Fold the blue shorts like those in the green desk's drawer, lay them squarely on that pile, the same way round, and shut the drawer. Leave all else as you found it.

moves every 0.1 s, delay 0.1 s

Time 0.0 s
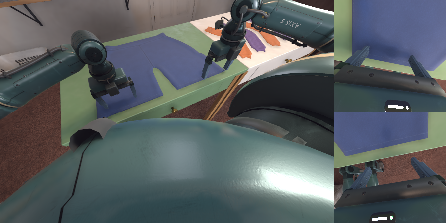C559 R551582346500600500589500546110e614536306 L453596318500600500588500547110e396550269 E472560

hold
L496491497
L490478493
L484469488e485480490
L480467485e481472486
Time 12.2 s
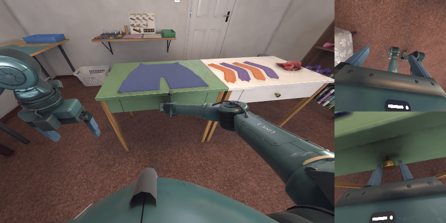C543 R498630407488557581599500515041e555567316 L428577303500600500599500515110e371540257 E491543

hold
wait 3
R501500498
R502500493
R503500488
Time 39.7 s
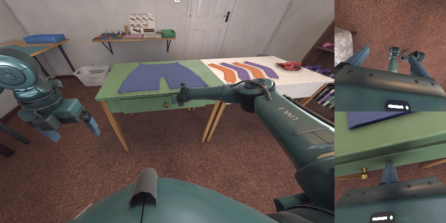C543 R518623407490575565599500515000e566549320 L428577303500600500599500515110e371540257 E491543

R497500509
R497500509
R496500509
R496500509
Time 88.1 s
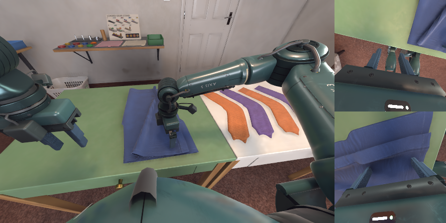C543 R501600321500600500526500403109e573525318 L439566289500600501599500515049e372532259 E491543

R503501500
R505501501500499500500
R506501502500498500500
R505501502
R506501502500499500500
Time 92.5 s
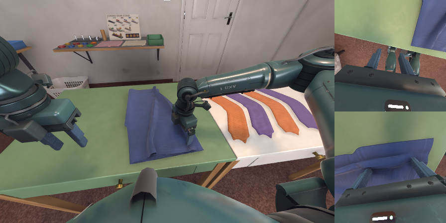C543 R516602325500600500539500408109e587527314 L439566289500600501599500515049e373532259 E491543

hold
hold
hold
L503501503500504500506
L506502507500509500512
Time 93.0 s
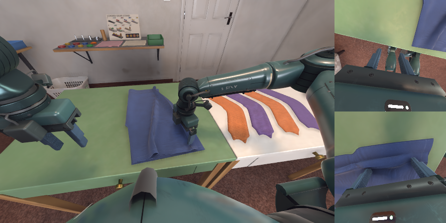C543 R517602326500600500540500409109e588527313 L439566289500600501599500514049e373532259 E491543

L509503509499513500500
L509503510499514500506
L510505510500515500500
L510506511500515500507
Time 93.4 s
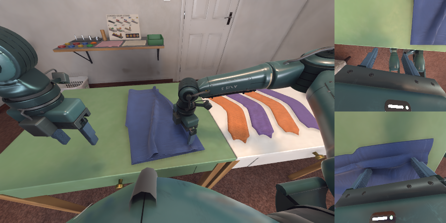C543 R517602325500600500540500409109e588527313 L442568293500600500600500496067e375532264 E491543

L511508511500516500500
L512509512500517500508
L512511512500518500500
L512512513500519500508e509503513
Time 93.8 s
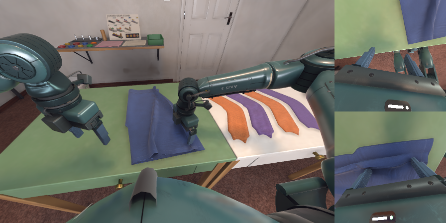C543 R517602326500600500540500409109e588527313 L447571297500600500596500472082e379534270 E491543

L513514513500519500500
L514514513501519500508
L514516513500519500500
L513516513500519500508
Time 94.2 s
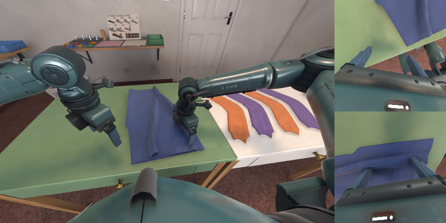C543 R517602325500600500540500409109e588527313 L453577303500600500584500446098e383536276 E491543

L513517513500519500500
L513517513500519500505
L513517513500518500500
L513517512500518500500
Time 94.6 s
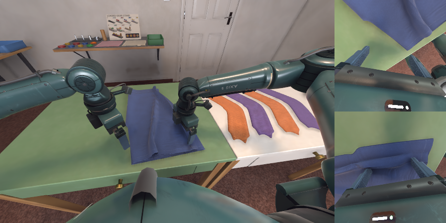C543 R517602325500600500540500409109e588527313 L458584308500600499566500425110e388540282 E491543

L512518511500517499500
L512519511501516499500
L511521510501515500500
L510521509500514500500
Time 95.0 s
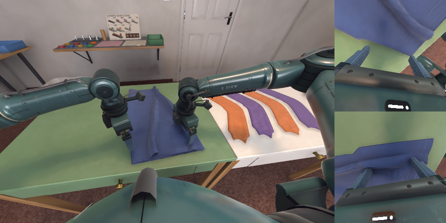C543 R517602325500600500540500409109e588527313 L463592313500600500546500411110e393544286 E491543

L509520509500513500500
L508517508500511500500
L506510505500507500500
L502504502
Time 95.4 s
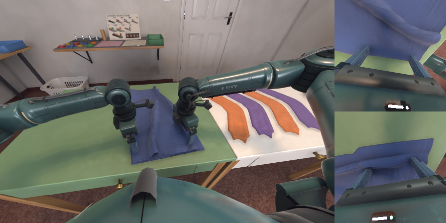C543 R517602325500600500540500409109e588527313 L467600316500600499529499404110e397549289 E491543

hold
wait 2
L500501500
L500503500
L500505500
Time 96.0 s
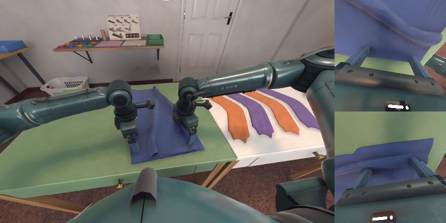C543 R517602325500600500540500409109e588527313 L467600317500600500529500404110e397549289 E491543

L500505500
L500504500
L500504500
L500504500
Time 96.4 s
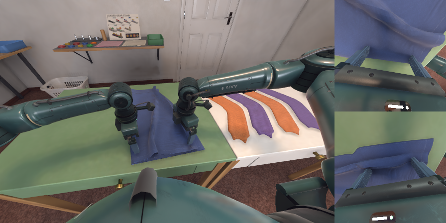C543 R517602325500600500540500409109e588527313 L467602316500600500529500404110e397550289 E491543

L500505500
L500505500
hold
hold
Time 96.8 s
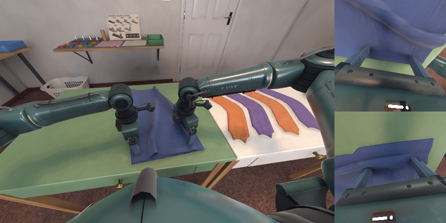C543 R517602326500600500540500409109e588527313 L467603317500600500529500404110e397551289 E491543

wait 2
R502501501
R505501502
R506501502500499500500
R506501502 L500503500
R506501502500499500500
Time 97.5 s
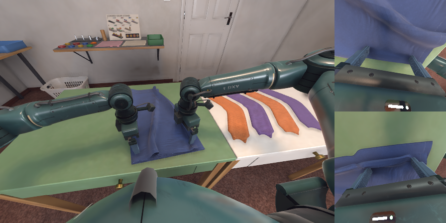C543 R518602326500600500541500409109e589528313 L467603317500600500529500404110e397551289 E491543

R506501502 L500504500
R506501502500499500500
R506501503
R506501503500499500500
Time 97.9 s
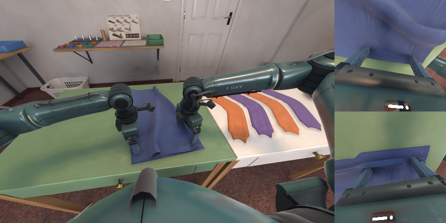C543 R520602327500600500542500409109e591528312 L467603317500600500529500404110e397551289 E491543

R505500502
R505500502500499499500
R506501502
R506501502500499500500
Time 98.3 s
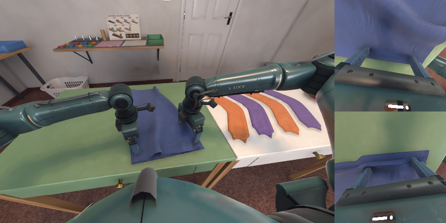C543 R522602327500600500543500410109e593528311 L467603317500600500529500404110e397551289 E491543

R505501502
R505501502499499500500
R505501502
hold
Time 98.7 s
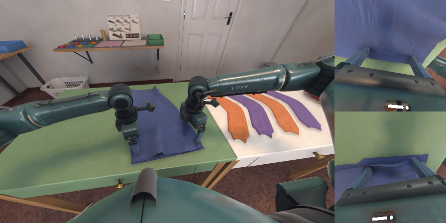C543 R525602328500600500545500410109e595528310 L467603317500600500529500404110e397551289 E491543

hold
R501501500
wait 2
R502501501
R504501502500499499500
R505501502
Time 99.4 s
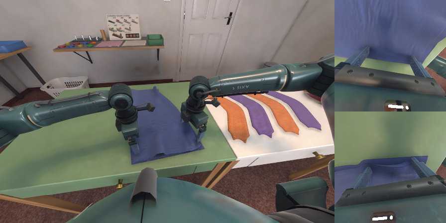C543 R525602328500600500545500411109e596528309 L467603317500600500529500404110e397551289 E491543

R505501502
R505501502500499500500
R505500503
hold
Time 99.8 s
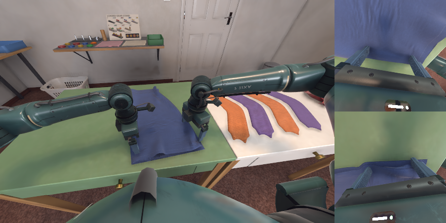C543 R527602329500600500546500411109e597528309 L467603317500600500529500404110e397551289 E491543

hold
hold
R501490501 L500493500
R502479502 L499481501
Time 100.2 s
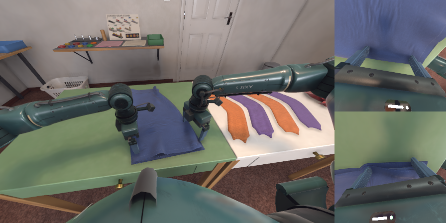C543 R528602329500600500546500411109e598528308 L467603317500600500529500404110e397551289 E491543

R501472504500502500500e501485496 L497472503
R499473506500504500500 L495471506500501500500
R495473512500507500500 L492471512500502500500
R492475517500509499500 L489472518500503500500
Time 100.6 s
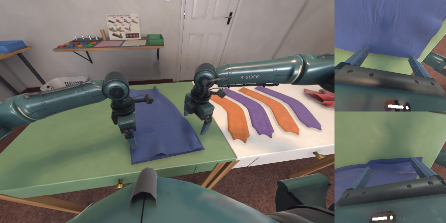C543 R529592331500600500544500410109e598524307 L466593318500600500528499404110e397546289 E491543

R489477523500510499500 L486475524500503500500
R487481527500509500500 L484479527501503500500
R486485528500508500500 L483484528501503500500
R487489526500507500500 L484488526
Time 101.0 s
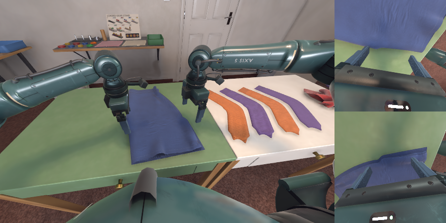C543 R524582340501600500532499405109e592520309 L460583327500600500524500403110e397541289 E491543

R492494516 L490493517
hold
hold
R500500500
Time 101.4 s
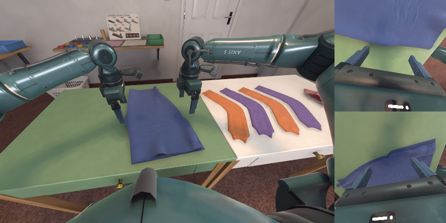C543 R521579347501600499526499403109e586519312 L456579334500600500522500403110e397539289 E491543

R499502501501501500497 L500502500500501500496
R495509502 L502509503
R490517503500501500494 L503517506500501500494
R486524505500502500500e486507508 L504524507e505507503
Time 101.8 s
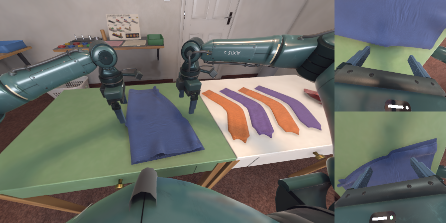C543 R520580347501600500525500403106e586520312 L456581335500600500522500402106e397540290 E491543

R484528505500503500494e484507508 L504527508500501501494
R483528505e482511509 L504527509
R483528505501502501496 L505527509500501500496
R485525505501502501500 L504524508
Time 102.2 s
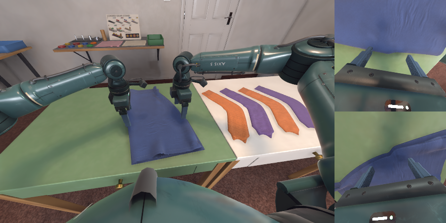C543 R514591349501600500522500402094e579524316 L458592338499600500520500402094e400544291 E491543

R488521504500502500500 L503521506
R492513502 L502513504
hold
hold
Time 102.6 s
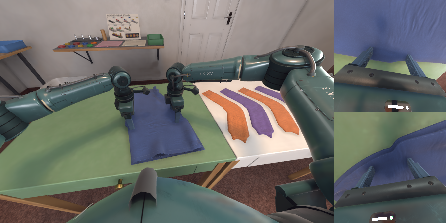C543 R509600351500600500519500402090e574528318 L459600341500600500520500402090e402548292 E491543

hold
hold
R500501500 L500501500
R500502500 L500503500
R500504500 L500504500
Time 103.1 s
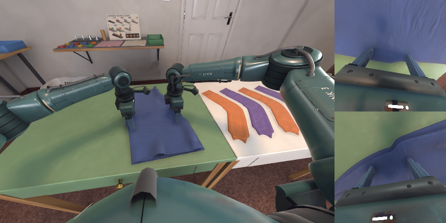C543 R508600351500600500519500402090e574528318 L459600341500600500520500402090e402548292 E491543

R500504500 L500504500
R500503500 L500503500
R500503500 L500503500
R500504500 L500503500
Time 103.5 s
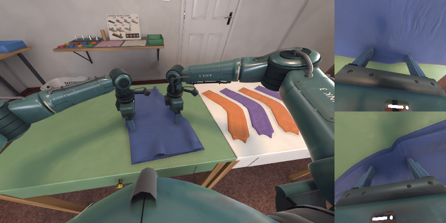C543 R508602351500600500519500402090e574529318 L459602341500600500520500402090e402549292 E491543

R500504500 L500504500
L500504500
L500504500
R500503500 L500504500
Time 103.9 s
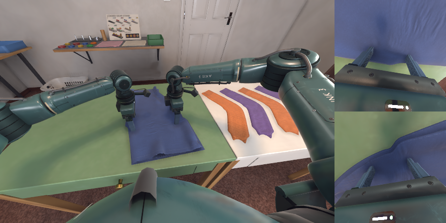C543 R508602351500600500519500402090e573530319 L459603341500600500520500402090e402550292 E491543

R500503500500500500494 L500504500500501500493
L500504500
R500504500
hold
